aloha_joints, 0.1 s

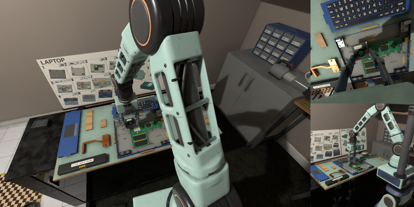R joints -12 30 8 113 -7 37 20, 456 143 82, 1 1 -100, 8 -100 0, 55. Torso joints 409. Base. Camera -1 117 686, 67 -16 -72, -23 -97 0
[-0.202, 0.521, 0.147, 1.973, -0.118, 0.646, 0.342, 0.40, 0.409, 0.000, 0.000, 0.000]

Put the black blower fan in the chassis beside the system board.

[-0.286, 0.513, 0.146, 2.010, -0.110, 0.622, 0.444, 0.33, 0.409, 0.000, 0.000, 0.000]
